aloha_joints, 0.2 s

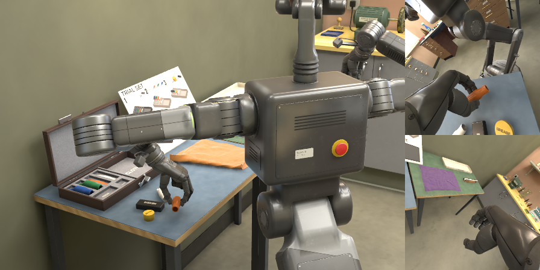R joints 65 82 -37 123 73 -89 46, 401 -378 282, 1 0 -100, 99 -17 1, 36, tips 15 21 125, 21 72 125, 4 73 125, -12 73 122, -27 75 109. L joints 73 97 -98 129 114 -63 -93, 189 314 50, 0 0 -100, 35 94 0, 19, tips 15 -31 124, 23 -65 125, 7 -65 125, -10 -41 57, -22 -41 52. Torso joints 303. Base. Camera -1264 649 862, 89 -26 -37, -29 -96 -2
[1.268, 1.689, -1.716, 2.249, 1.995, -1.101, -1.618, 0.20, 0.015, -0.031, 0.124, 0.023, -0.065, 0.125, 0.007, -0.065, 0.125, -0.010, -0.041, 0.057, -0.022, -0.041, 0.052, 1.130, 1.427, -0.644, 2.154, 1.277, -1.554, 0.807, 0.38, 0.015, 0.021, 0.125, 0.021, 0.072, 0.125, 0.004, 0.073, 0.125, -0.012, 0.073, 0.122, -0.027, 0.075, 0.109, 0.303, 0.000, 0.000, 0.000]

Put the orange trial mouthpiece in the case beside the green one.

[1.302, 1.732, -1.656, 2.197, 2.070, -1.123, -1.549, 0.04, 0.017, -0.061, 0.111, 0.021, -0.050, 0.119, 0.006, -0.048, 0.117, -0.010, -0.041, 0.057, -0.021, -0.041, 0.052, 1.130, 1.425, -0.644, 2.154, 1.275, -1.555, 0.807, 0.38, 0.015, 0.021, 0.125, 0.021, 0.071, 0.125, 0.004, 0.073, 0.125, -0.012, 0.073, 0.122, -0.027, 0.075, 0.109, 0.303, 0.000, 0.000, 0.000]
